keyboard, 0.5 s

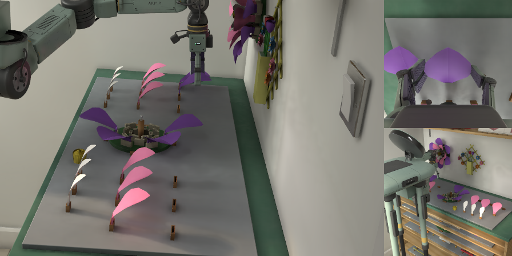R 65 602 1866, 8 100 0, 0 0 -100, 94. Base. Camera 695, 3 39 92, 100 -8 0

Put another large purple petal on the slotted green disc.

> a32 r68 s38 q18 x1
